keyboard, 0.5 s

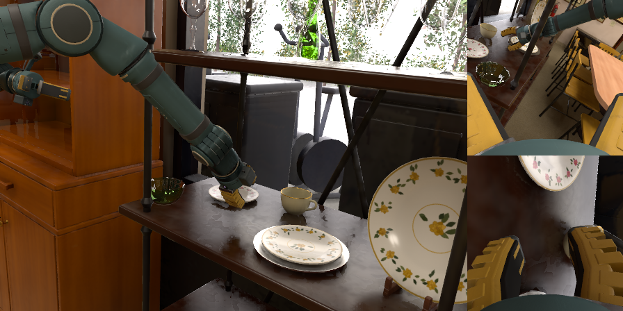R 45 337 922, 39 70 60, 38 -72 58, 41. L -465 145 1052, 89 7 -45, -41 -29 -86, 87. Camera 412, 2 26 96, 100 -7 0

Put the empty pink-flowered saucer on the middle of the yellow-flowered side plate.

R> a11 r1 w110 i4 q8 l3 x5
